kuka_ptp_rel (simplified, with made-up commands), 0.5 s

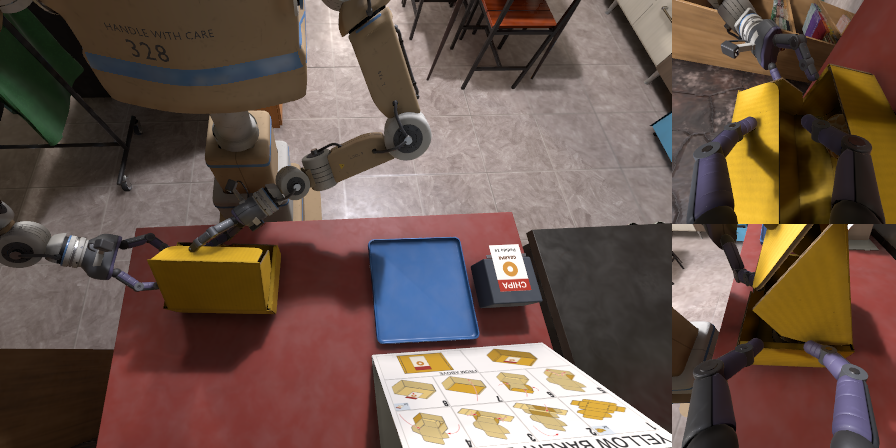R joints 69 43 -99 87 -26 23 139, 408 -116 97, 5 80 -60, 100 -6 0, 47, tips 0 -32 146, 0 31 146. L joints 45 32 -104 104 30 -12 59, 382 -23 143, 54 -82 -18, -29 2 -96, 52, tips 0 29 145, 0 -40 146. Torso joints 616. Base. Camera 603 218 800, -37 7 -93, 6 100 5

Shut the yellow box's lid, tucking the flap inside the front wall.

R: GRIP(57.5)
L: PTP_REL {A1 7.77, A2 2.61, A3 3.77, A4 7.01, A5 -19.26, A6 -8.55, A7 25.04}
L: GRIP(38.3)
L: SET_thumb({thumb_x 0.0, thumb_y 5.4, thumb_z 1.6})
L: SET_index({index_x 0.0, index_y 0.5, index_z 1.1})
